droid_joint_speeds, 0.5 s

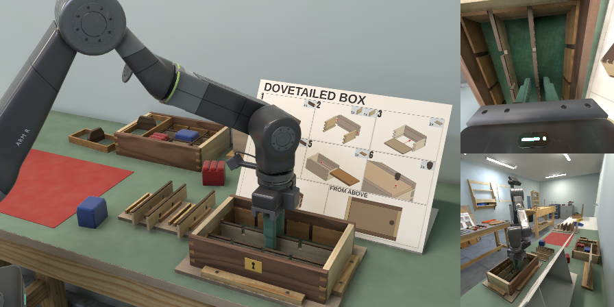R joints -1 50 69 0 61 -133, 653 -52 886, 0 0 -100, 71 70 0, 26. Torso joints 431. Base. Camera 284 -919 1504, 28 86 -42, 95 -32 -2

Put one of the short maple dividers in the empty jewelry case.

[-0.10, -0.22, 0.06, 0.00, 0.16, 0.42, 0.76, 0.000, 0.000, 0.000, 0.000]
